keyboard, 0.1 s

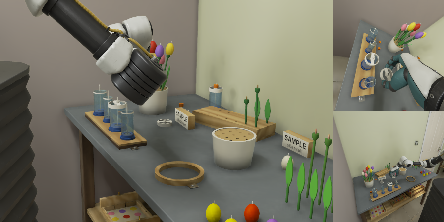R -89 363 1437, 0 100 -1, 1 1 100, 39, tips 15 19 124, 24 72 125, 7 73 125, -11 42 56, -22 42 51. Base. Camera 523, 0 29 96, 100 -1 0

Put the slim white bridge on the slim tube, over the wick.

> a5 r1 s6 e4 x15
